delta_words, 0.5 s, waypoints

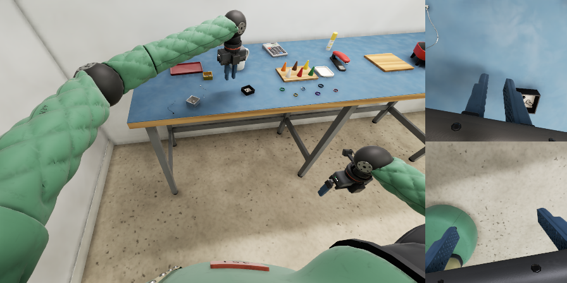R 468 671 303, 0 100 0, 99 0 14, 110. L 77 464 756, 0 100 1, 93 0 36, 22. Camera 1392, 0 78 63, 100 0 0

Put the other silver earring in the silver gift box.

R right 0 tipaway 0 L left 138 down 15 away 29 ccw 11
